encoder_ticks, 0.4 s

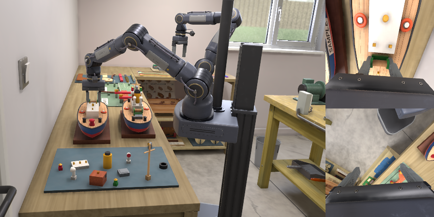R joints -9 -23 -28 108 -30 86 8, 228 -421 324, 0 1 -100, 43 90 1, 110. L joints -8 59 10 66 -31 64 -40, 592 82 106, 0 0 -100, 94 35 0, 43. Torso joints 553. Base. Camera 4 1571 563, 15 -95 -28, -98 -17 6
1945,1784,1724,3281,1712,3027,2136,110,1952,2715,2160,2800,1692,2781,1597,43,553,0,0,2048

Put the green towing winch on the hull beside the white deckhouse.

1944,1786,1724,3280,1712,3027,2137,110,1954,2724,2158,2798,1690,2775,1597,33,553,0,0,2048
